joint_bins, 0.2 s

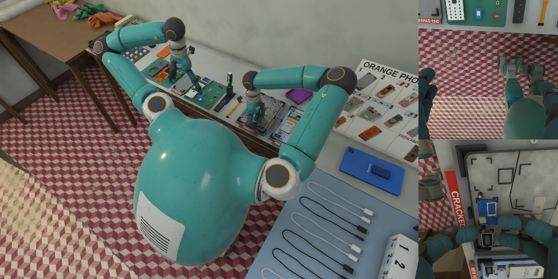R joints 140 36 -101 110 109 -75 94, 396 -6 15, 1 -19 -98, 100 1 0, 20, tips 0 -19 129, 12 18 131, -12 18 130. L joints 129 108 -57 139 -46 104 -22, 277 279 200, 0 0 -100, 0 -100 0, 126, tips 0 75 145, 12 -74 147, -12 -74 147. Torso joints 364. Base. Camera -213 -258 827, 42 38 -82, 59 -80 -6

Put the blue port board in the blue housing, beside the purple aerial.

126 127 127 128 126 129 130 41 128 128 128 128 128 128 128 128 128 128 128 128 128 128 128 128 255 128 128 128 128 128 128 128 128 128 128 128 128 128
